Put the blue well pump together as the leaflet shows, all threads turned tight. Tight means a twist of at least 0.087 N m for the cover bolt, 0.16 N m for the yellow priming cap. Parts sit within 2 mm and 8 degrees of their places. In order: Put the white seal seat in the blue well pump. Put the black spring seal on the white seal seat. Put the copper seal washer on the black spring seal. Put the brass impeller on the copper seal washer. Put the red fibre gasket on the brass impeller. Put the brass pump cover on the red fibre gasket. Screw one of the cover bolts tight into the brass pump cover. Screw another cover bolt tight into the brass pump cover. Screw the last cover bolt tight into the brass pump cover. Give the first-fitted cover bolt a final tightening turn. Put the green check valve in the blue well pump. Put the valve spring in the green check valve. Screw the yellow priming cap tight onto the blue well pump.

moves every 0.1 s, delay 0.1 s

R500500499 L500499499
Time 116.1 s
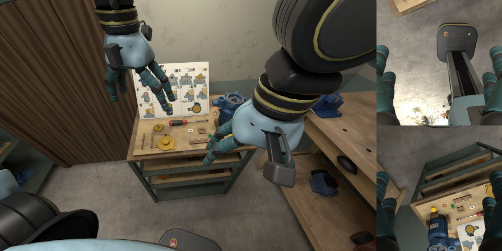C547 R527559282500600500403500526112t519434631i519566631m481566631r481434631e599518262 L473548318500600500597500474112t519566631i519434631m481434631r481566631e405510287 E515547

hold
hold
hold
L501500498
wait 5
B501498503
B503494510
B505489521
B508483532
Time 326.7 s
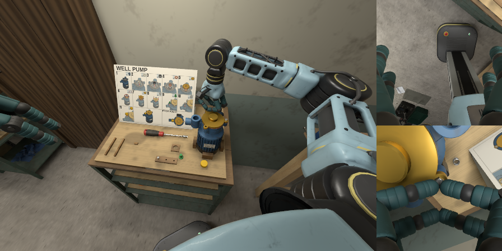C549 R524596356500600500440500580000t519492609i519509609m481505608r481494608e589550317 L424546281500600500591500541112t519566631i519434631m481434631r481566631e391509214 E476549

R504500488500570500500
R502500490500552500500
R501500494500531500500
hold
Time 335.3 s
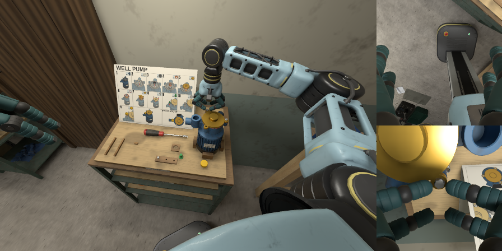C549 R521596358500600499400500508012t519486609i519514609m481514609r481486608e586551319 L424546281500600500591500541112t519566631i519434631m481434631r481566631e391509214 E476549

R490500495501432500500
R493499495500450500500e495499502
R496499497500471500500e498498501
R499499498
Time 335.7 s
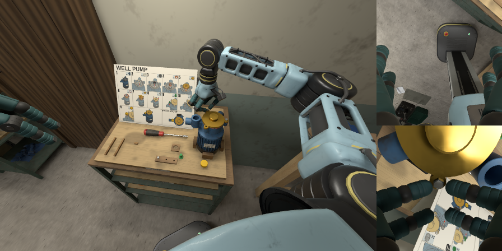C549 R517596357500600500422500437012t519486609i519514609m481514609r481486608e583551320 L424546281500600500591500541112t519566631i519434631m481434631r481566631e391509214 E476549

hold
hold
hold
R502499500500511500500t500505500i500495500m500495500r500504501
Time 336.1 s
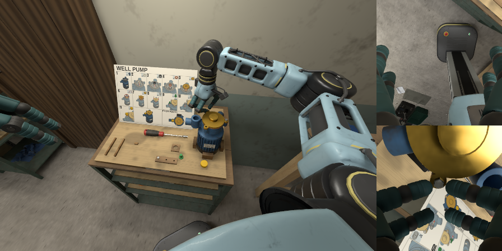C549 R517596357500600500427500432012t519486609i519514609m481514609r481486608e583551320 L424546281500600500591500541112t519566631i519434631m481434631r481566631e391509214 E476549

R503499501500520500500
R503499501500520500500t500505500i500495500m500495500r500505500
Rt500505500i500495500m500495500r500505500
Rt500505500i500495500m500495500r500505500
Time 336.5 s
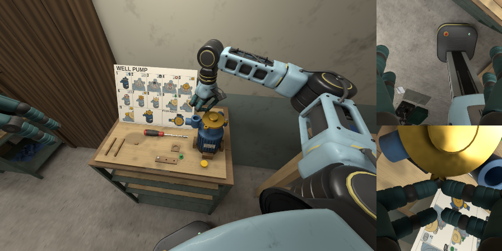C549 R518596357500600500416500446001t519492609i519509609m481508609r481491609e584551320 L424546281500600500591500541112t519566631i519434631m481434631r481566631e391509214 E476549

R501500499500505500500t500500499i500499500m500500499r500500499
R502500500500518500500t500502497i500496496m500498497r500503497
R505501501500535500500
R508500501501548500500t500505498i500495497m500496498r500504498
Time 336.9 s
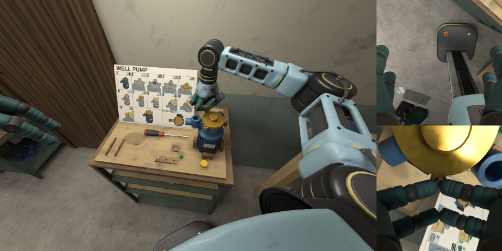C549 R518596358500600499408500460000t519491609i519508609m481507608r481493608e584551320 L424546281500600500591500541112t519566631i519434631m481434631r481566631e391509214 E476549

R509500501501555500500t500505498i500494497m500496498r500504498e506498497 Le500501501
R509500499500557500500
R509500498500557500500t500505496i500492495m500495497r500505497
R508500497500547500500
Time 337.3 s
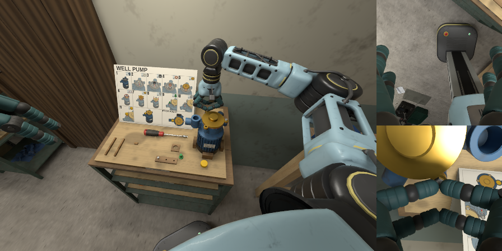C549 R521596358500600500402500519000t519492610i519508610m481506608r481494608e586551319 L424546281500600500591500541112t519566631i519434631m481434631r481566631e391509214 E476549

R506500497500537500500t500506496i500491494m500494496r500506496
R504500497500528500500
R503500497500524500500t500507495i500490492m500493495r500507495
R503500497500522500500
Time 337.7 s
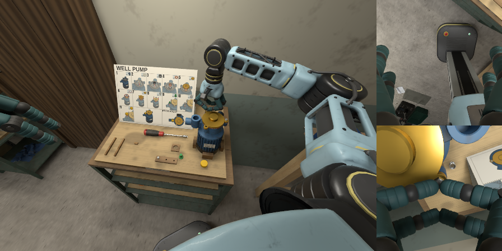C549 R523596358500600500415500553000t519492610i519508610m481505608r481494608e587551318 L424546281500600500591500541112t519566631i519434631m481434631r481566631e391509214 E476549

R503500497500521500500t500508494i500489491m500492494r500508494
R503500497500521500500
R503500496500521499500i500488490m500491493r500509493
R503500496500521499500
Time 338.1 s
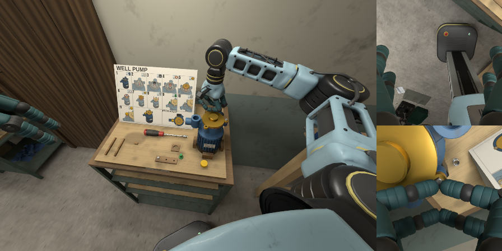C549 R524596357500600500429500571000t519492610i519508610m481505607r481495608e588551317 L424546281500600500591500541112t519566631i519434631m481434631r481566631e391509215 E476549

R502500496500521500500t500509493i500487489m500490492r500510492
R502500496500521500500e502498498
R502500496500521500500t500510492i500486488r500511491e501496499
R502500496500521500500i500485488m500489491
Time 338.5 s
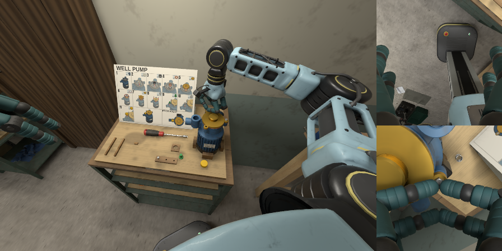C549 R524596356500600500447500585000t519492609i519508610m481505607r481495608e589551317 L424546281500600500591500541112t519566631i519434631m481434631r481566631e391510214 E476549

R502500496500520500500
R501500497500515500500t500511491i500484486m500488490r500512489
hold
Rt500512490i500483485m500487489r500513488
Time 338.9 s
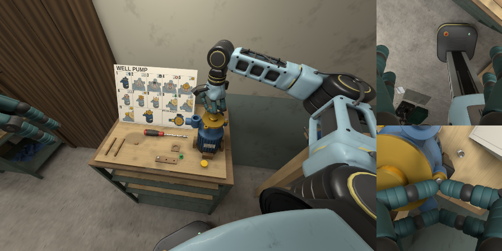C549 R525596355500600500462500593000t519492610i519508610m481505607r481495608e590551316 L424546281500600500591500541112t519566631i519434631m481434631r481566631e391510214 E476549

hold
Ri500482484m500486488r500514488
hold
Rt500513489i500482483m500486487r500515487
R500499499500500500500
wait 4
Rt500509493i500486489m500490492r500511491
Rt500503498i500496497m500497498r500503498
Rt500499500i500501500m500501500r500499500
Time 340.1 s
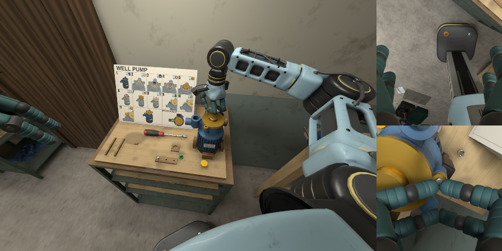C549 R525596355500600500463500593000t519492610i519508610m481505607r481495608e590551316 L424546281500600500591500541112t519566631i519434631m481434631r481566631e391509214 E476549

Rt500496500i500504500m500503500r500497500
Rt500494500i500506500m500506500r500494500
Rt500494500m500507500r500493500
hold
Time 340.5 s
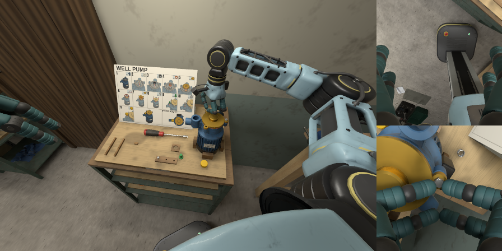C549 R525596355500600500463500593009t519487610i519512610m481509608r481490608e590550316 L424546281500600500591500541112t519566631i519434631m481434631r481566631e391509214 E476549

Rt500499500m500504501
hold
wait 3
R500498499i500500499
R500492499
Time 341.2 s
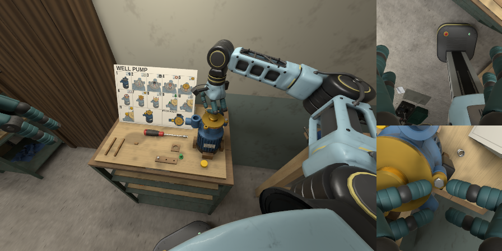C549 R525596355500600500463500593013t519485610i519514610m481514609r481486609e590550316 L424546281500600500591500541112t519566631i519434631m481434631r481566631e391509214 E476549

R499486498
R494483497
R486485494500498500500
R471487488500491500500
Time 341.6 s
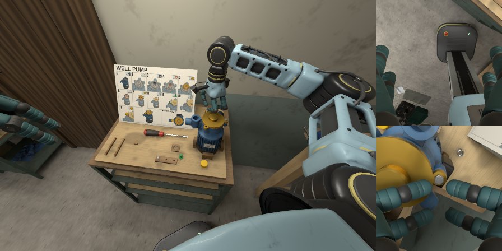C549 R524592355500600500463500593013t519485610i519514609m481514609r481486609e588549317 L424546281500600500591500541112t519566631i519434631m481434631r481566631e391509214 E476549

R457490483500482500500
R446494478500470500500
R439499475500461500500
R438505474500454500500e453499517
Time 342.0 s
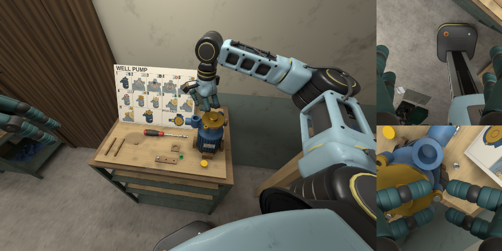C549 R511589350500600500445500583013t519485610i519514609m481514609r481486609e578549322 L424546281500600500591500541112t519566631i519434631m481434631r481566631e391509214 E476549

R441510474500451500500e453499514
R445516474500449501500
R450522475500449501500
R453527476500449501500
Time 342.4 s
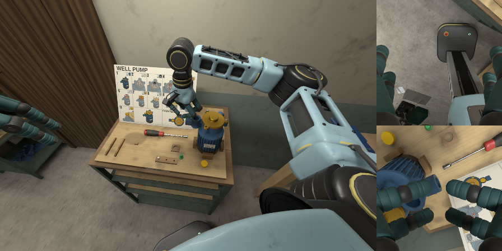C549 R492593343501600500410501544013t519485610i519514609m481514609r481486609e564549326 L424546281500600500591500541112t519566631i519434631m481434631r481566631e391510214 E476549

R456532477500449501500
R459536478500449501500
R461540479500449501500e465516500
R462544479500449501500e466517498
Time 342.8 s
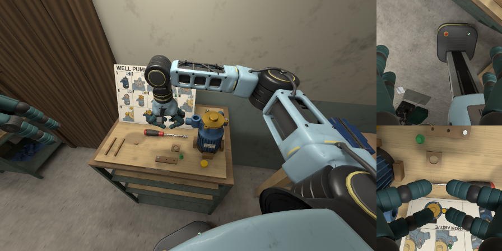C549 R478603336501600500400501490013t519485610i519514609m481514609r481486609e553554327 L424546281500600500591500541112t519566631i519434631m481434631r481566631e391509214 E476549

R464549479501450501500e465519496
R468554481501452501500e467521495
R472555484501456501500
R481550488500466501500
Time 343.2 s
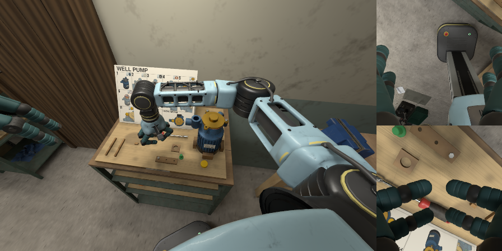C549 R467619330501600500419500441013t519485610i519514609m481514609r481486609e542560326 L424547281500600500591500541112t519566631i519434631m481434631r481566631e391510214 E476549

R489540492500477501500
R496526496500487501500
hold
R500505499
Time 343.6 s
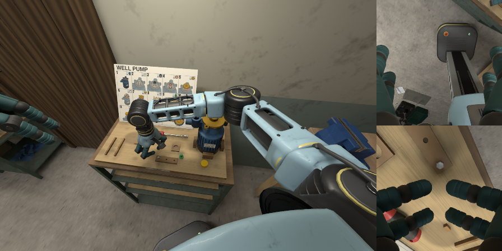C549 R463630327500600500437500422013t519485610i519514609m481514609r481486609e539564324 L424546281500600500591500541112t519566631i519434631m481434631r481566631e391509214 E476549

hold
hold
hold
R503509498i500501500r500499500
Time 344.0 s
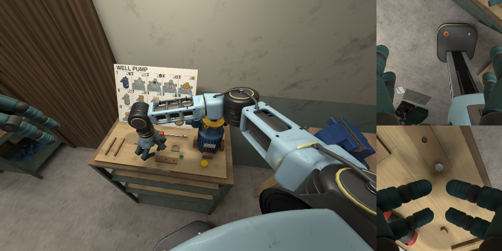C549 R463631327500600500438500421013t519485610i519514609m481514609r481486609e538565324 L424546281500600500591500541112t519566631i519434631m481434631r481566631e391509214 E476549

R504519497500500499500
R504526497
R502526498
R501519499
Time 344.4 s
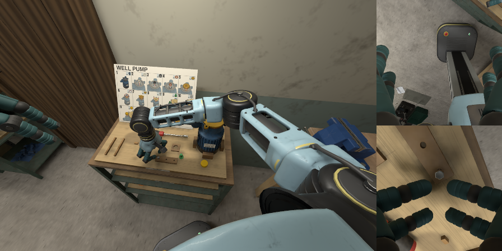C549 R463638327501600500438500421014t519485610i519515609m481514609r481485609e538568324 L424546281500600500591500541112t519566631i519434631m481434631r481566631e391509214 E476549

hold
hold
hold
hold
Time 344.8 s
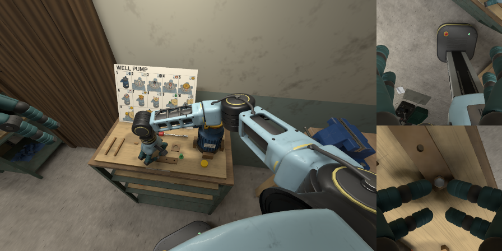C549 R463641327501600500438500421014t519485610i519515609m481514609r481485609e538569323 L424546281500600500591500541112t519566631i519434631m481434631r481566631e391509214 E476549

hold
Rt500505499i500495500m500495500r500505500
hold
Rt500505500i500495500m500495500
Rt500505500i500495500m500495500r500505500
Rt500505500i500495500m500495500r500505500
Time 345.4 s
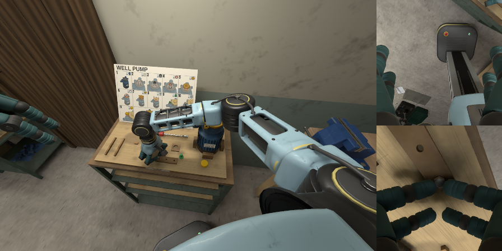C549 R463641327501600500438500421003t519491609i519510609m481509609r481489609e538569323 L424546281500600500591500541112t519566631i519434631m481434631r481566631e391509214 E476549

R501500499t500499500i500499500m500495500r500505500
R501501499t500501499i500499499m500500499r500500499
Rt500503498i500496497m500498497r500502498
Rm500497497r500503497
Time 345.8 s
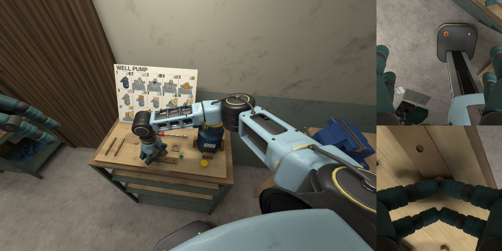C549 R463640327501600500438500421001t519492609i519509609m481507609r481492609e538569323 L424546281500600500591500541112t519566631i519434631m481434631r481566631e391509214 E476549

hold
Rt500503498i500495497m500497498
Rt500504498m500496498r500503498
Rt500504497i500494496m500496497r500504497
hold
Rt500505496i500493495m500495496r500505496
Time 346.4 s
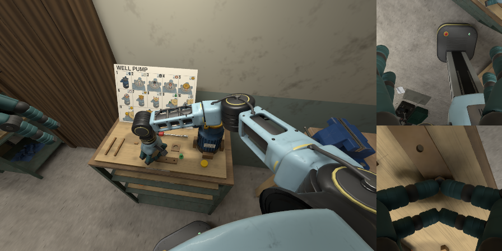C549 R463640327501600500438500421000t519492609i519509609m481505608r481493608e538569323 L424546281500600500591500541112t519566631i519434631m481434631r481566631e391509214 E476549

hold
hold
R501488499
R503475499
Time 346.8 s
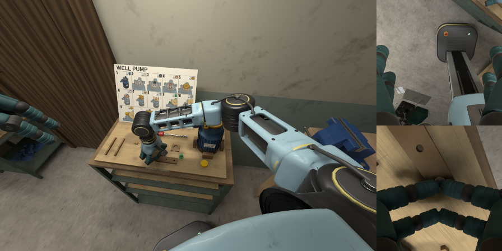C549 R463640327501600500438500421000t519492609i519509609m481505607r481494607e538569323 L424546281500600500591500541112t519566631i519434631m481434631r481566631e391509214 E476549

R510462500501495501500
R519455501501488500500i500492494m500495496r500505496
R531451502500475500500
R540449503500463500500e540472508
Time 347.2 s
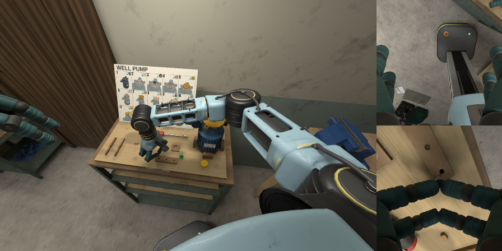C549 R466629327500600501444501417000t519493609i519509609m481505607r481494607e544563326 L424546281500600500591500541112t519566631i519434631m481434631r481566631e391509214 E476549

R545450504499454499500
R546452503499449499500
R544454502499447499500
R542456502499446499500
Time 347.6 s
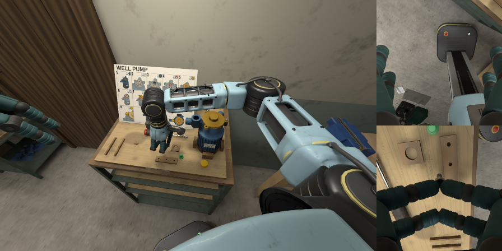C549 R479614328500600501488500401000t519493609i519509609m481505607r481494607e558555327 L424546281500600500591500541112t519566631i519434631m481434631r481566631e391509214 E476549

R542457502500446499500
R542458501500446499500
R545458500500446499500e540483490
R548459499499446499500e542483487
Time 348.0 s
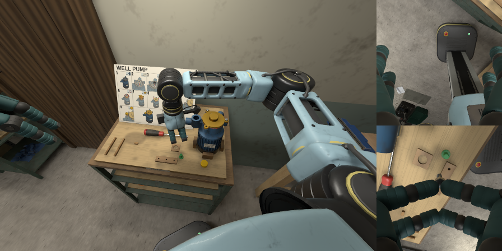C549 R492601329499600501544501410000t519493609i519509609m481505607r481494607e570551325 L424546281500600500591500541112t519566631i519434631m481434631r481566631e391509214 E476549

R553463497499449499500
R555469496499453499500
R549479496500464499500
R538489496500476499500
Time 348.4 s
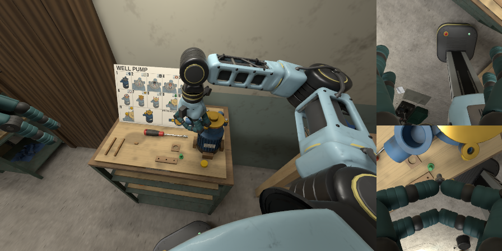C549 R508590328499600500583501445000t519493609i519509609m481505607r481494607e585547319 L424546281500600500591500541112t519566631i519434631m481434631r481566631e391510214 E476549

R524496497500487499500
hold
hold
hold
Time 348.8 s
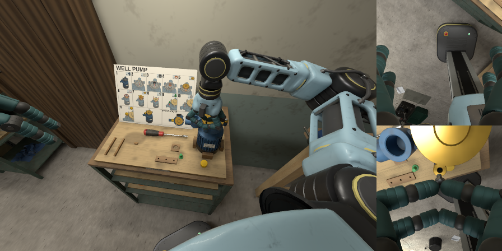C549 R515588328500600501591501459000t519493609i519509609m481505607r481494607e590548316 L424546281500600500591500541112t519566631i519434631m481434631r481566631e391509215 E476549

hold
hold
R500501499
R500503500
R500505500
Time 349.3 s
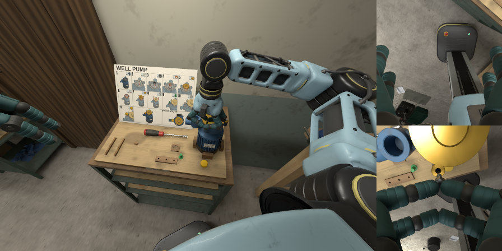C549 R515589328500600500591500459000t519493609i519509609m481505607r481494607e590548316 L424546281500600500591500541112t519566631i519434631m481434631r481566631e391509214 E476549

R500506500
R500507499
R500508499
R500508499
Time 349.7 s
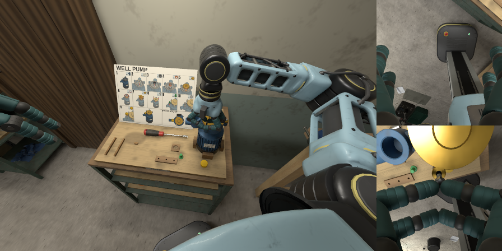C549 R515591328500600500591500459000t519493609i519509609m481505607r481494607e590548316 L424546281500600500591500541112t519566631i519434631m481434631r481566631e391509214 E476549

R500508499
R500507499
R501507498
R501507499
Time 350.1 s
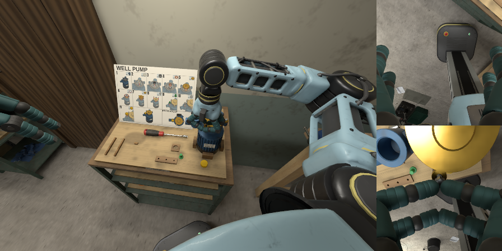C549 R515593328500600500591500459000t519493609i519509609m481505607r481494607e590549316 L424546281500600500591500541112t519566631i519434631m481434631r481566631e391509215 E476549

R501507499
hold
R501499499
hold
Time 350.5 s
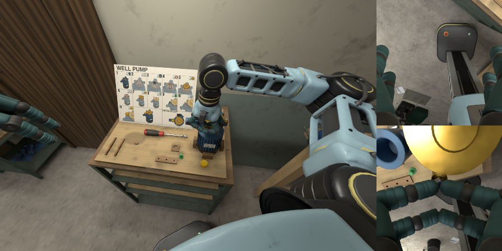C549 R515595328500600501591500459000t519492609i519509608m481505607r481494607e590550316 L424546281500600500591500541112t519566631i519434631m481434631r481566631e391509215 E476549

hold
hold
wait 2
R498499500500520500500
R495499503500541500500t500507496i500491494m500494496r500506496
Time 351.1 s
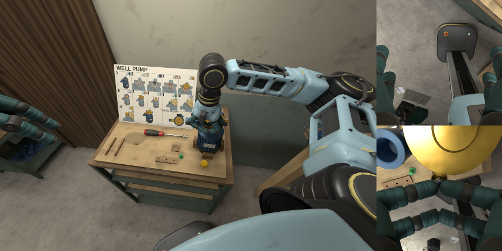C549 R515595328500600500591500458000t519492609i519509609m481505607r481494607e590550316 L424546281500600500591500541112t519566631i519434631m481434631r481566631e391509214 E476549

R494499505500558500500t500507495m500493495
R494499507500565500500r500507495
R495500508500568500500i500491493e492496504
R497500509501568500500
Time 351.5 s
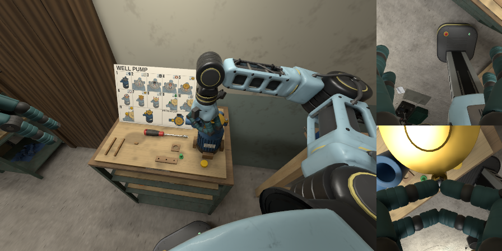C549 R513595330500600500553500415000t519492609i519509609m481505607r481494607e588550318 L424546281500600500591500541112t519566631i519434631m481434631r481566631e391509214 E476549

R499500510501569500500
R501500510501569500500
R503500510501569500500
R505500509501568500500
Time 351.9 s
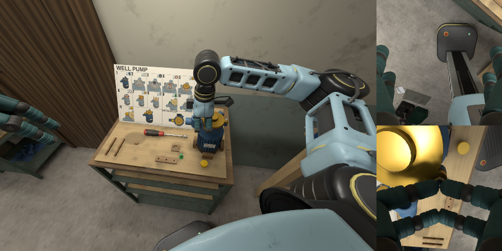C549 R513595333501600500482500402000t519492609i519509609m481505607r481494607e587549318 L424546281500600500591500541112t519566631i519434631m481434631r481566631e391509214 E476549

R507500508501568500500e503498498
R508500507501565500500
R506500504500548500500
R504499502500528501500
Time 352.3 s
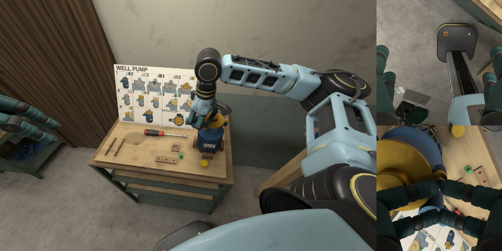C549 R514595336501600500427501432000t519492609i519509609m481505607r481494607e588549317 L424546281500600500591500541112t519566631i519434631m481434631r481566631e391509214 E476549

hold
hold
hold
hold
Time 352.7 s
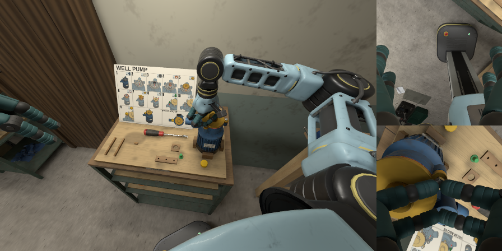C549 R515595336500600500412500452000t519492609i519509609m481505607r481494607e588549317 L424546281500600500591500541112t519566631i519434631m481434631r481566631e391509215 E476549

R500500499500499500500t500505496i500493495m500495496r500505496
R500501499500494499500t500502499i500498499m500498499r500502499
R497501497500475499500t500499500i500501500m500501500r500499500
R494501494500454500500t500496500i500503500m500503500r500497500
R493500491500436500500t500494500i500506500m500505500r500495500
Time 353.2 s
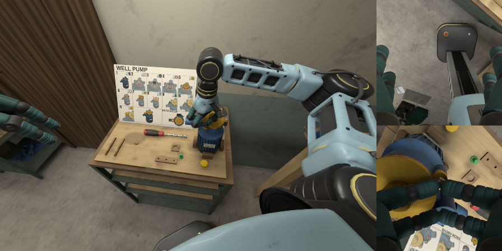C549 R515595336501600500419500441001t519492609i519509609m481506608r481492608e588549318 L424546281500600500591500541112t519566631i519434631m481434631r481566631e391509215 E476549

R494500489500428500500t500494500i500506500m500506500r500495500e497500502
R496500487500425500500t500497500i500503500m500506501r500496501e499500501
R498500486500423500500e500499500
R501499486499423500500r500498501e502501499
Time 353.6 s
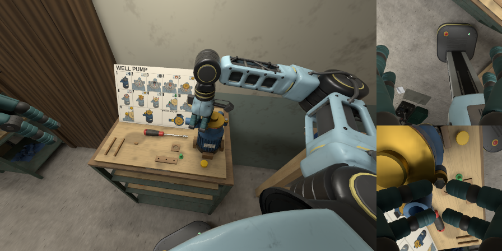C549 R513595333501600500482500402013t519486609i519515609m481512608r481488608e587549318 L424546281500600500591500541112t519566631i519434631m481434631r481566631e391509214 E476549

R504499487499423500500e503502498
R506499488499423500500e507500496
R508500490499427500500
R506500493500446500500
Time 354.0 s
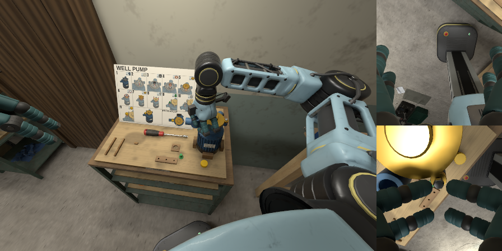C549 R514595329501600500560500420013t519486609i519515609m481514608r481486609e589549317 L424546281500600500591500541112t519566631i519434631m481434631r481566631e391509214 E476549

R504500496500468500500
hold
hold
hold
